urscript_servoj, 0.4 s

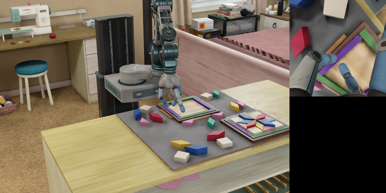R joints -54 75 2 134 0 45 -109, 411 42 63, 0 0 -100, 3 100 0, 13, tips 0 -16 157, 125 0 138, 0 16 157, -124 0 138. Torso joints 590. Base. Camera 1927 -815 825, -83 40 -38, 44 90 -3
servoj([-0.9483, 1.3028, 0.0291, 2.3323, -0.0027, 0.7782, -1.8966])
rq_move(234)
set_thumb([0.000, -0.016, 0.157])
set_index([0.125, 0.000, 0.138])
set_middle([0.000, 0.016, 0.157])
set_ring([-0.124, 0.000, 0.138])
set_torso([0.590])
set_base([0.000, 0.000, 0.0000])

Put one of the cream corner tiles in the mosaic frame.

servoj([-0.8904, 1.4575, -0.0860, 2.4264, -0.0036, 0.8053, -1.6447])
rq_move(200)
set_thumb([0.000, -0.027, 0.157])
set_middle([0.000, 0.027, 0.157])
set_base([0.000, 0.000, 0.0003])
